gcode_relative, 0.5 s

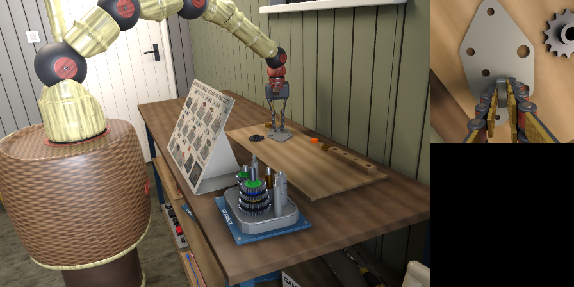R 685 407 35, 0 1 -100, -98 19 0, 12. Base. Camera 428 -911 494, -1 93 -36, 99 -3 -10

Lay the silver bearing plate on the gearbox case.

G91 G1 X-1.3 Y-16.2 Z32.9 A-0.1 B0.2 C1.8 S0.4
